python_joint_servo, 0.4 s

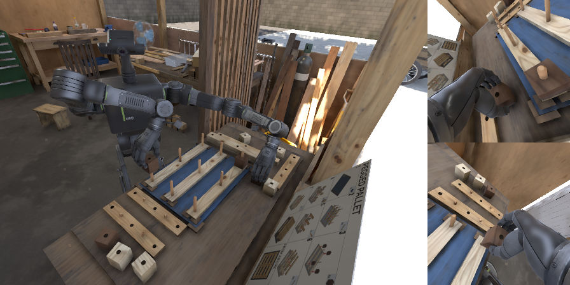R joints 129 3 -112 99 -76 100 -31, 418 -23 167, 0 0 -100, 45 -89 0, 45, tips 15 17 124, 21 76 125, 5 77 125, -12 77 121, -27 74 109. L joints 84 49 -68 44 110 -81 -70, 593 420 70, 0 0 -100, -48 88 0, 60, tips 15 -9 125, 21 -84 126, 4 -84 126, -13 -85 122, -27 -87 109. Torso joints 248. Base. Camera 1091 -125 726, -70 41 -58, 47 88 5
right.servo_j([2.252, 0.046, -1.951, 1.736, -1.327, 1.744, -0.541])
right.gripper.move(0.045)
right.move_thumb(0.015, 0.017, 0.124)
right.move_index(0.021, 0.076, 0.125)
right.move_middle(0.005, 0.077, 0.125)
right.move_ring(-0.012, 0.077, 0.121)
right.move_little(-0.027, 0.074, 0.109)
left.servo_j([1.462, 0.860, -1.184, 0.767, 1.911, -1.416, -1.223])
left.gripper.move(0.060)
left.move_thumb(0.015, -0.009, 0.125)
left.move_index(0.021, -0.084, 0.126)
left.move_middle(0.004, -0.084, 0.126)
left.move_ring(-0.013, -0.085, 0.122)
left.move_little(-0.027, -0.087, 0.109)
torso.move(0.248)
base.move(0.000, 0.000, 0.000)

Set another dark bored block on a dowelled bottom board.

right.servo_j([2.158, 0.014, -2.017, 1.764, -1.400, 1.671, -0.459])
right.gripper.move(0.030)
right.move_thumb(0.015, 0.040, 0.119)
right.move_index(0.021, 0.065, 0.123)
right.move_middle(0.004, 0.070, 0.124)
right.move_ring(-0.012, 0.073, 0.121)
left.servo_j([1.452, 0.861, -1.181, 0.769, 1.911, -1.404, -1.220])
left.gripper.move(0.045)
left.move_thumb(0.015, -0.022, 0.123)
left.move_index(0.021, -0.076, 0.126)
left.move_middle(0.004, -0.079, 0.125)
left.move_ring(-0.013, -0.076, 0.122)
left.move_little(-0.027, -0.078, 0.109)
